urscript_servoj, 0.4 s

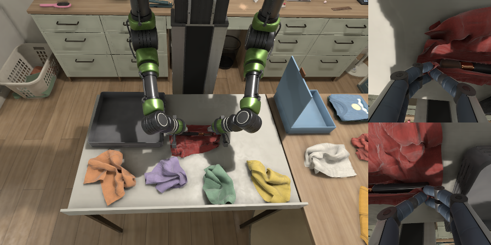R joints -8 -11 86 43 -92 100, 278 -110 40, -39 0 -92, 3 -100 -1, 0, tips 0 -13 143, 12 -2 144, -12 -2 144. L joints -13 -11 86 44 -87 106, 276 85 39, -40 0 -92, 2 -100 -1, 0, tips 0 9 146, 12 -3 147, -12 -2 147. Torso joints 801. Base. Camera 780 -110 868, -55 4 -83, 3 100 3
servoj([-0.1399, -0.1868, 1.5041, 0.7465, -1.6142, 1.7409]) # right
rq_move(255) # right
set_thumb([0.000, -0.013, 0.143]) # right
set_index([0.012, -0.002, 0.144]) # right
set_middle([-0.012, -0.002, 0.144]) # right
servoj([-0.2268, -0.1875, 1.5049, 0.7658, -1.5261, 1.8501]) # left
rq_move(255) # left
set_thumb([0.000, 0.009, 0.146]) # left
set_index([0.012, -0.003, 0.147]) # left
set_middle([-0.012, -0.002, 0.147]) # left
set_torso([0.801])
set_base([0.000, 0.000, 0.0000])

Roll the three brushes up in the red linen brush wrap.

servoj([-0.1340, -0.1696, 1.4751, 0.7485, -1.6150, 1.7325]) # right
set_thumb([0.000, -0.004, 0.140]) # right
set_index([0.012, -0.008, 0.141]) # right
set_middle([-0.012, -0.009, 0.141]) # right
servoj([-0.2225, -0.1693, 1.4761, 0.7655, -1.5282, 1.8460]) # left
set_thumb([0.000, -0.008, 0.138]) # left
set_index([0.012, 0.011, 0.141]) # left
set_middle([-0.012, 0.011, 0.141]) # left
